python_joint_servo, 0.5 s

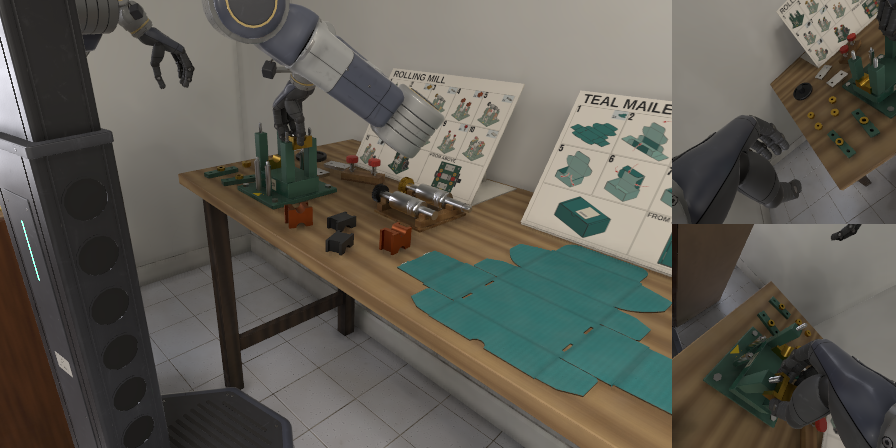R joints 34 55 -79 110 60 -78 -14, 397 -11 147, 10 -12 -99, 21 97 -10, 29, tips 15 25 124, 21 69 125, 4 69 125, -12 67 122, -28 65 109. L joints 91 52 -51 115 74 -100 -15, 372 376 244, 0 0 -100, -94 34 0, 44, tips 15 -17 124, 21 -76 126, 4 -77 126, -13 -77 122, -28 -79 109. Torso joints 586. Base. Camera -405 -717 411, 74 54 -41, 59 -81 0
right.servo_j([0.591, 0.968, -1.375, 1.914, 1.041, -1.362, -0.239])
right.gripper.move(0.029)
right.move_thumb(0.015, 0.025, 0.124)
right.move_index(0.021, 0.069, 0.125)
right.move_middle(0.004, 0.069, 0.125)
right.move_ring(-0.012, 0.067, 0.122)
right.move_little(-0.028, 0.065, 0.109)
left.servo_j([1.580, 0.916, -0.898, 2.003, 1.288, -1.738, -0.266])
left.gripper.move(0.044)
left.move_thumb(0.015, -0.017, 0.124)
left.move_index(0.021, -0.076, 0.126)
left.move_middle(0.004, -0.077, 0.126)
left.move_ring(-0.013, -0.077, 0.122)
left.move_little(-0.028, -0.079, 0.109)
torso.move(0.586)
base.move(0.000, 0.000, 0.000)

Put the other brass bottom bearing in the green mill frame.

right.servo_j([0.648, 0.864, -1.491, 1.861, 0.941, -1.261, -0.310])
right.gripper.move(0.014)
right.move_thumb(0.016, 0.050, 0.116)
right.move_index(0.020, 0.053, 0.121)
right.move_middle(0.004, 0.062, 0.123)
right.move_ring(-0.012, 0.063, 0.121)
right.move_little(-0.028, 0.066, 0.109)
left.servo_j([1.580, 0.915, -0.899, 2.003, 1.287, -1.738, -0.267])
left.gripper.move(0.045)
left.move_middle(0.004, -0.076, 0.126)
